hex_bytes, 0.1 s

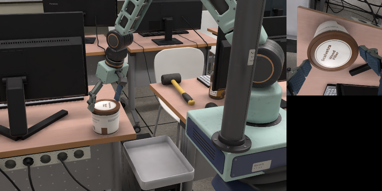R -142 504 1069, -24 94 23, -70 0 -72, 115. Camera 1339, 0 40 91, 100 -1 0

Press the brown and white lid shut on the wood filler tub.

80880081D8008008003B2
